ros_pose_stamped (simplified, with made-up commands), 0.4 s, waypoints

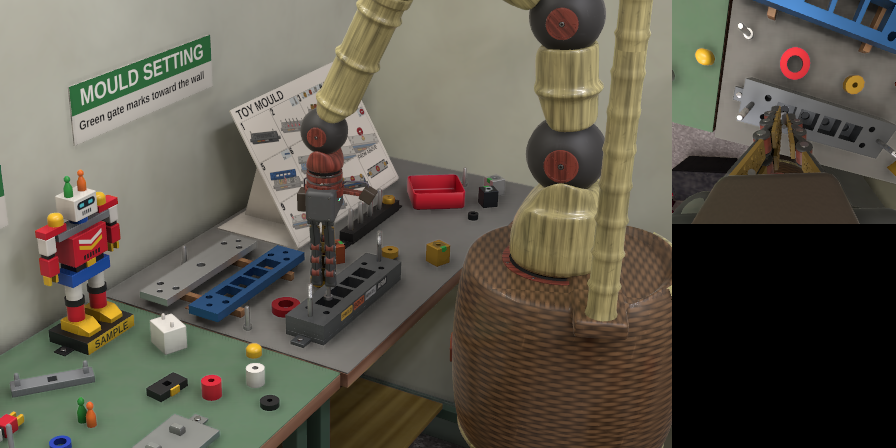R 440 -73 98, 0 0 -100, -4 -100 0, 8. Base. Camera 150 1698 1017, 14 -90 -42, -99 -15 0
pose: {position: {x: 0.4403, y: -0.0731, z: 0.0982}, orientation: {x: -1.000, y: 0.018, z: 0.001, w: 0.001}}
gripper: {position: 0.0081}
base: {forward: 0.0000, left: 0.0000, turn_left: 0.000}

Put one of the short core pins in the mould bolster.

pose: {position: {x: 0.4409, y: -0.0742, z: 0.0972}, orientation: {x: -1.000, y: 0.017, z: 0.001, w: 0.002}}
gripper: {position: 0.0057}
base: {forward: 0.0001, left: -0.0002, turn_left: 0.000}
